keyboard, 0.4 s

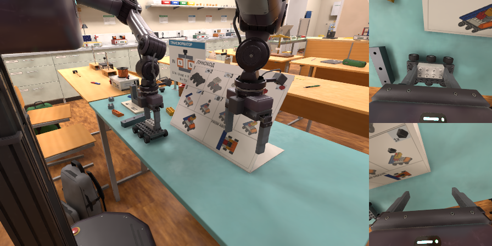R 147 270 465, 0 100 0, 44 0 -90, 110. L -133 353 734, 0 100 0, 61 0 -79, 63. Base. Camera 402, -1 44 90, 100 2 0

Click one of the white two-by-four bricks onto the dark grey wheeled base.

L> r5 x10
